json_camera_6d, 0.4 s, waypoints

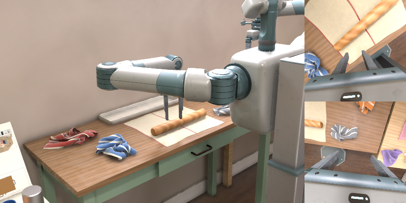R 558 -221 1945, 4 94 34, 77 -25 59, 128. L 101 71 1706, 3 94 35, 99 -8 13, 54. Base. Camera 1622, -4 -94 -34
{"right": {"position": [0.558, -0.221, 1.945], "rotation": [-0.637, -0.238, 0.733, 0.770, -0.247, 0.589], "gripper": 0.128}, "left": {"position": [0.101, 0.071, 1.706], "rotation": [-0.147, -0.344, 0.928, 0.989, -0.084, 0.125], "gripper": 0.054}, "base": [0.000, 0.000, 0.000]}

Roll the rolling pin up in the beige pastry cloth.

{"right": {"position": [0.558, -0.221, 1.945], "rotation": [-0.637, -0.239, 0.733, 0.770, -0.248, 0.588], "gripper": 0.128}, "left": {"position": [0.088, 0.094, 1.673], "rotation": [-0.460, -0.292, 0.839, 0.888, -0.184, 0.422], "gripper": 0.054}, "base": [0.000, 0.000, 0.000]}
